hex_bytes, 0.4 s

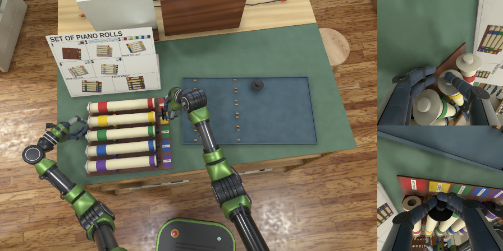R -99 1127 412, -39 91 -16, 36 -1 -93, 8, tips 0 -15 145, 12 3 144, -12 18 147. L -472 1163 362, 46 74 48, 32 -65 69, 17, tips 0 18 145, 12 -17 146, -12 -16 147. Base. Camera 1194, 0 95 30, 100 0 0

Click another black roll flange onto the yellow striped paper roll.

7E87D88AC7A5836833FFF8007FD7FF8007FE8008007FA7F6800800800800800800DCE800800800800800800800800800800800800
